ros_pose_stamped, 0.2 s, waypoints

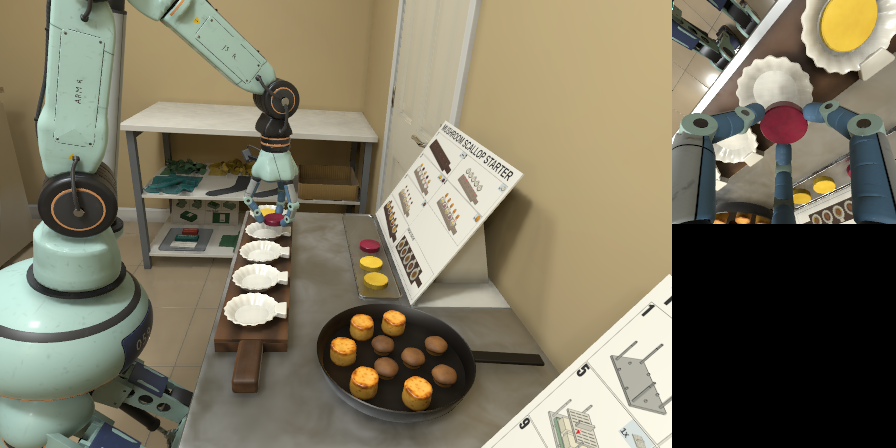R 295 131 78, 0 0 -100, 95 31 0, 44, tips 0 -30 146, 26 15 146, -27 15 146. Base. Camera 385 -740 466, 5 91 -42, 100 -2 7
pose: {position: {x: 0.2953, y: 0.1305, z: 0.0777}, orientation: {x: -0.586, y: -0.811, z: 0.002, w: 0.001}}
gripper: {position: 0.0439}
thumb: {thumb_x: 0.0000, thumb_y: -0.0297, thumb_z: 0.1461}
index: {index_x: 0.0258, index_y: 0.0147, index_z: 0.1459}
middle: {middle_x: -0.0265, middle_y: 0.0148, middle_z: 0.1457}
base: {forward: 0.0000, left: 0.0000, turn_left: 0.000}

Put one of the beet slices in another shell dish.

pose: {position: {x: 0.2800, y: 0.1339, z: 0.0687}, orientation: {x: -0.583, y: -0.813, z: 0.001, w: 0.000}}
gripper: {position: 0.0298}
thumb: {thumb_x: 0.0000, thumb_y: -0.0255, thumb_z: 0.1445}
index: {index_x: 0.0207, index_y: 0.0118, index_z: 0.1444}
middle: {middle_x: -0.0210, middle_y: 0.0122, middle_z: 0.1443}
base: {forward: -0.0003, left: 0.0003, turn_left: 0.000}
